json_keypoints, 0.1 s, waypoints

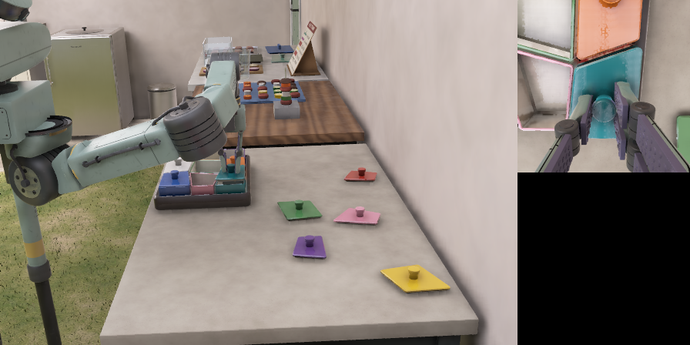R 586 263 915, 0 0 -100, 100 5 0, 20. Base. Camera 712 -1125 1409, -4 94 -35, 100 3 -4
{"arm": {"points": [586.3, 263.3, 1035.4, 566.3, 261.9, 915.5, 605.9, 263.9, 915.4]}, "base": [0.0, 0.0, 0.000]}

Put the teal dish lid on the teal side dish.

{"arm": {"points": [586.4, 263.2, 1022.9, 576.0, 262.4, 902.9, 596.4, 263.4, 902.9]}, "base": [-0.1, 0.3, 0.000]}
